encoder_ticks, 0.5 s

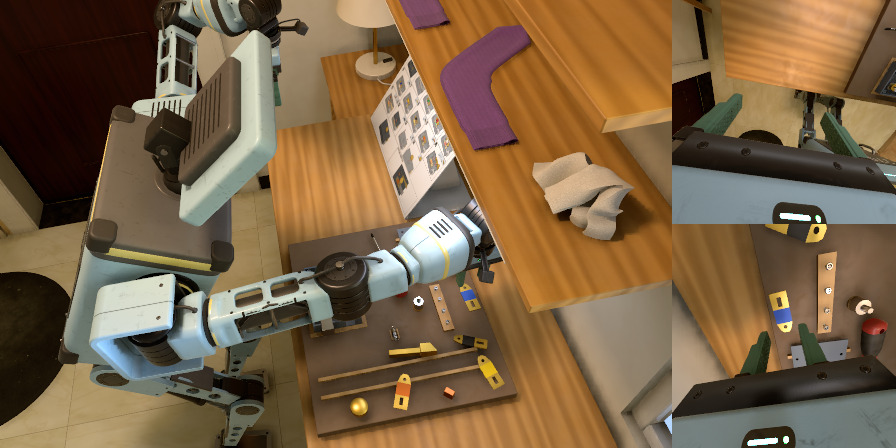R joints 124 0 -101 27 -78 88 -72, 693 -114 92, -1 0 -100, -99 -13 0, 40. L joints 28 111 40 122 129 -107 46, 317 365 324, 0 0 -100, 0 -100 0, 110. Torso joints 360. Base. Camera 383 -764 1152, 2 63 -78, 99 -13 -7
3457,2049,895,2350,1161,3052,1233,40,2370,3306,2499,3441,3515,831,2575,110,360,0,0,2048

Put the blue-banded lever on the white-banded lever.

3441,2059,887,2375,1149,3025,1248,40,2370,3307,2499,3441,3516,832,2574,110,360,0,0,2048
